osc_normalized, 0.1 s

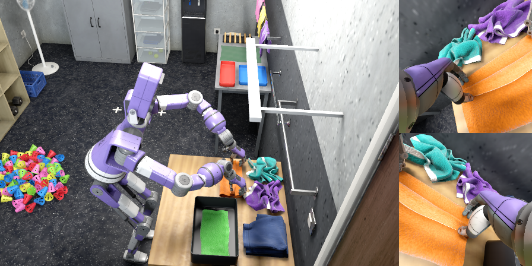R 639 -58 815, -11 0 -99, 99 1 -11, 33, tips 15 22 124, 21 70 126, 4 69 125, -13 71 122. L 639 156 815, -11 0 -99, -99 -1 11, 34, tips 15 -22 125, 21 -72 126, 4 -70 125, -13 -72 122. Base. Camera 514 -1388 2391, -5 75 -66, 100 9 2

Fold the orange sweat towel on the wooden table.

[0.004, 0.002, 0.010, 0.009, -0.014, -0.001, 0.06, -0.001, 0.006, 0.003, 0.000, 0.000, 0.000, 0.000, 0.000, 0.000, 0.000, 0.000, 0.000, 0.004, 0.000, 0.010, 0.007, -0.019, 0.000, 0.05, -0.003, -0.016, 0.000, 0.001, 0.006, 0.002, 0.000, 0.000, 0.000, 0.000, 0.000, 0.000, 0.000, 0.000, 0.000]
